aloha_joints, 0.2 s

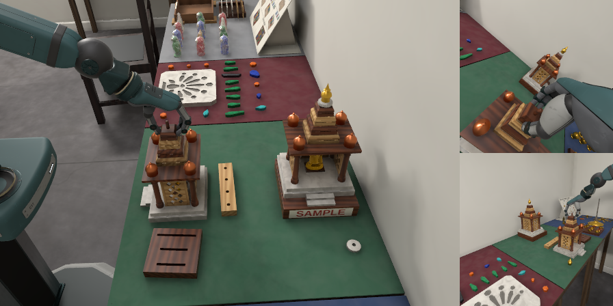R joints -7 -7 126 23 6, 496 71 232, 1 7 -100, 100 3 1, 34, tips 16 21 124, 24 70 125, 6 70 125. Torso joints 574. Base. Camera 646 -626 766, -1 75 -66, 100 -2 -4
[-0.119, -0.121, 2.204, 0.400, 0.113, 0.35, 0.016, 0.021, 0.124, 0.024, 0.070, 0.125, 0.006, 0.070, 0.125, 0.574, 0.000, 0.000, 0.000]

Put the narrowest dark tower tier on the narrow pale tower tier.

[-0.119, -0.121, 2.203, 0.400, 0.113, 0.20, 0.016, 0.023, 0.124, 0.024, 0.068, 0.125, 0.006, 0.069, 0.125, 0.574, 0.000, 0.000, 0.000]
